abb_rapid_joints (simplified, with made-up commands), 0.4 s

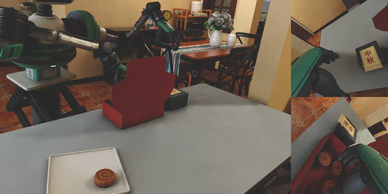R joints 113 19 -110 106 79 -37 18, 447 111 118, 17 -4 -98, 28 96 1, 68, tips 15 5 125, 21 89 126, 4 88 125, -13 89 122, -28 91 108. L joints 13 68 33 114 73 -97 11, 426 448 276, 0 0 -100, -100 0 0, 96, tips 15 12 123, 21 -106 124, 4 -106 125, -13 -107 122, -28 -104 102. Torso joints 240. Base. Camera 1080 -643 503, -53 76 -38, 80 59 6
T_ROB_R: MoveAbsJ [113.5,19.5,-110.3,105.6,79.1,-37.1,18.4], v10, fine, tool0;
T_ROB_R: g_MoveTo 68.3;
T_ROB_R: Set_thumb [15.1,5.2,124.6];
T_ROB_R: Set_index [21.2,88.6,125.7];
T_ROB_R: Set_middle [3.8,88.4,125.2];
T_ROB_R: Set_ring [-12.5,89.1,122.0];
T_ROB_R: Set_little [-27.8,90.7,108.4];
T_ROB_L: MoveAbsJ [13.1,68.5,33.2,113.8,73.3,-97.3,11.1], v10, fine, tool0;
T_ROB_L: g_MoveTo 96.0;
T_ROB_L: Set_thumb [15.0,12.0,123.1];
T_ROB_L: Set_index [21.1,-105.6,124.2];
T_ROB_L: Set_middle [4.0,-106.2,125.3];
T_ROB_L: Set_ring [-12.6,-106.9,121.5];
T_ROB_L: Set_little [-28.2,-104.4,102.2];
Set_torso [240.0];
Set_base [0.0,0.0,0.0];

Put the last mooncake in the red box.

T_ROB_R: MoveAbsJ [118.0,40.4,-114.9,121.8,77.6,-37.2,14.9], v300, fine, tool0;
T_ROB_R: Set_thumb [15.2,4.5,124.6];
T_ROB_R: Set_index [21.1,89.2,125.7];
T_ROB_R: Set_middle [3.9,88.5,125.2];
T_ROB_R: Set_ring [-12.5,89.0,121.9];
T_ROB_R: Set_little [-27.7,90.5,108.4];
T_ROB_L: MoveAbsJ [13.2,68.6,33.2,113.8,73.4,-97.3,11.2], v10, fine, tool0;
Set_base [0.0,-0.1,0.0];
